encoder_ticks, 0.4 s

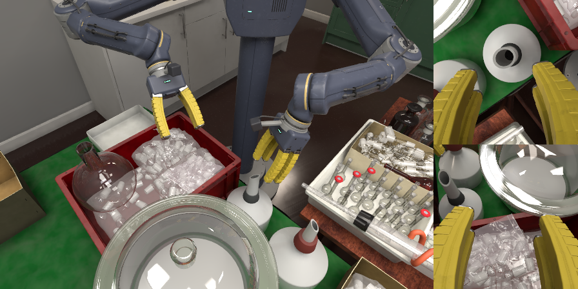R joints 61 68 -65 125 -147 62 24, 612 -304 344, 71 30 -64, 39 -92 0, 71. L joints 75 10 -77 76 -132 91 -44, 679 -86 258, 12 -32 -94, -98 -18 -6, 61. Camera 1122 -254 833, -68 5 -73, 6 100 1
2746,2817,1305,3467,381,2749,2324,71,2903,2161,1174,2912,550,3084,1546,61

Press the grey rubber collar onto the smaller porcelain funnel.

2746,2817,1305,3467,380,2750,2324,70,2884,2282,1218,3202,466,3112,1793,60
